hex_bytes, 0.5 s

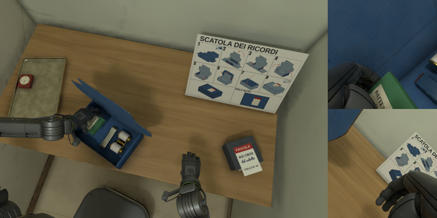R 71 856 86, 2 98 21, 9 -21 97, 26, tips 12 20 105, 18 58 105, 3 59 105, -11 59 102, -23 61 92. L -306 904 259, 4 100 -1, -59 2 -80, 78, tips 12 7 104, 18 -84 105, 3 -83 105, -10 -83 102, -23 -77 91. Base. Camera 1769, -1 94 33, 100 1 0

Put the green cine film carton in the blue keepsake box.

8048027FF800800800AE78008008008008008008008008008008008008008008007EA80EAC980080080035180580B7FF8007F27FF800800800800800800800800800800800800
